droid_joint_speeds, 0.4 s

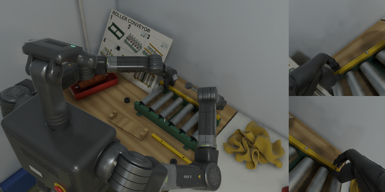R joints 46 29 -30 89 24 -83 33, 602 -261 65, 0 0 -100, 99 -16 0, 8, tips 15 34 124, 24 57 126, 6 57 125, -10 43 56, -22 42 51. L joints 79 7 -83 61 47 -62 52, 641 -24 66, 0 0 -100, -99 17 0, 8, tips 15 -35 124, 23 -58 126, 6 -59 125, -10 -42 56, -22 -41 51. Torso joints 276. Base. Camera -247 -435 1026, 58 36 -73, 54 -84 1

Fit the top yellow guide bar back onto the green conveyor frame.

[0.00, 0.00, 0.00, 0.00, 0.00, 0.00, 0.00, 0.89, -0.007, -0.064, 0.025, 0.006, 0.034, 0.011, 0.001, 0.036, 0.015, 0.000, 0.000, 0.000, 0.000, 0.000, 0.000, 0.00, -0.01, 0.00, -0.01, -0.01, -0.01, 0.02, 0.89, -0.007, 0.063, 0.024, 0.005, -0.038, 0.013, 0.002, -0.032, 0.013, 0.001, 0.002, 0.001, 0.000, 0.000, 0.000, 0.000, 0.000, 0.000, 0.000]
